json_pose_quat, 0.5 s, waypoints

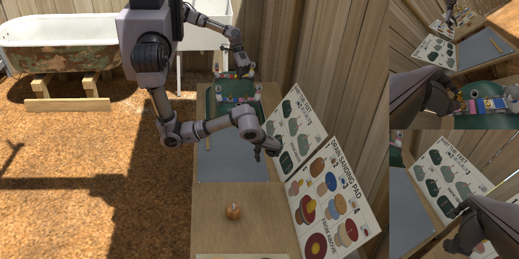R 465 -190 168, 0 0 -100, 84 54 0, 30, tips 15 15 124, 23 77 125, 5 43 74, -11 40 66, -27 38 59. L 359 475 168, 0 0 -100, -48 88 0, 1, tips 14 -36 124, 22 -60 125, 5 -45 64, -12 -42 56, -28 -39 51. Base. Camera 317 -1264 1111, -10 79 -60, 99 11 -3
{"right": {"position": [0.465, -0.190, 0.168], "rotation": [0.001, -0.477, -0.879, 0.001], "gripper": 0.030, "thumb": [0.015, 0.015, 0.124], "index": [0.023, 0.077, 0.125], "middle": [0.005, 0.043, 0.074], "ring": [-0.011, 0.040, 0.066], "little": [-0.027, 0.038, 0.059]}, "left": {"position": [0.359, 0.475, 0.168], "rotation": [0.002, -0.246, 0.969, -0.001], "gripper": 0.001, "thumb": [0.014, -0.036, 0.124], "index": [0.022, -0.060, 0.125], "middle": [0.005, -0.045, 0.064], "ring": [-0.012, -0.042, 0.056], "little": [-0.028, -0.039, 0.051]}, "base": [0.000, 0.000, 0.000]}

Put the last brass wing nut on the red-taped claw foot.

{"right": {"rotation": [-0.005, -0.476, -0.879, -0.005], "index": [0.024, 0.077, 0.125], "ring": [-0.012, 0.041, 0.065], "little": [-0.027, 0.038, 0.060]}, "left": {"position": [0.360, 0.476, 0.169], "gripper": 0.000, "thumb": [0.017, -0.050, 0.119], "index": [0.021, -0.046, 0.120], "little": [-0.027, -0.040, 0.051]}, "base": [0.002, 0.144, 0.073]}
